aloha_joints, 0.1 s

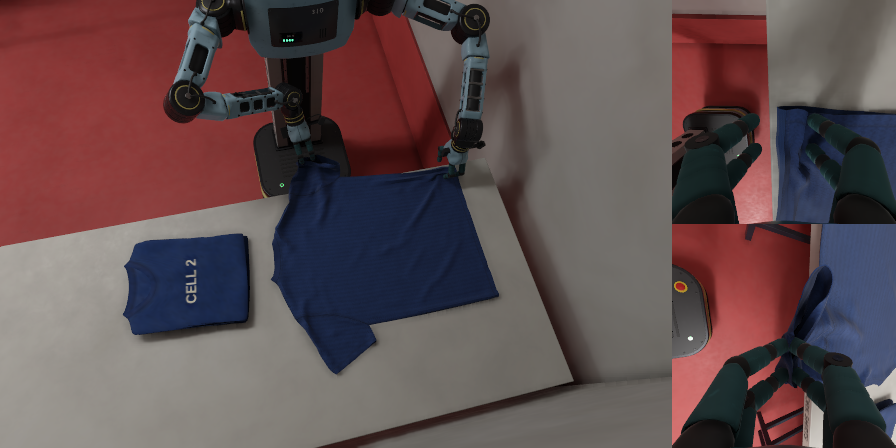R joints 83 32 -118 132 34 -72 113, 361 -45 56, 45 15 -88, 89 0 45, 0, tips 18 -2 130, 19 10 132, -19 14 130, -19 -1 130. L joints 77 67 -102 83 -93 66 18, 472 423 19, 0 0 -100, 100 1 0, 49, tips 19 32 131, 19 -33 131, -19 -33 131, -19 33 131. Torso joints 713. Base. Camera 1115 -187 1362, -36 13 -93, 22 97 5
[1.350, 1.168, -1.782, 1.455, -1.617, 1.153, 0.314, 0.44, 0.019, 0.032, 0.131, 0.019, -0.033, 0.131, -0.019, -0.033, 0.131, -0.019, 0.033, 0.131, 1.452, 0.559, -2.055, 2.305, 0.592, -1.265, 1.970, 0.00, 0.018, -0.002, 0.130, 0.019, 0.010, 0.132, -0.019, 0.014, 0.130, -0.019, -0.001, 0.130, 0.713, 0.000, 0.000, 0.000]

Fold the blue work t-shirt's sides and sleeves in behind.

[1.350, 1.168, -1.782, 1.455, -1.617, 1.153, 0.314, 0.36, 0.019, 0.027, 0.131, 0.019, -0.028, 0.131, -0.019, -0.028, 0.131, -0.019, 0.028, 0.131, 1.452, 0.559, -2.055, 2.305, 0.592, -1.265, 1.970, 0.00, 0.019, 0.022, 0.114, 0.019, -0.029, 0.104, -0.019, -0.019, 0.109, -0.019, 0.031, 0.105, 0.713, 0.000, 0.000, 0.000]
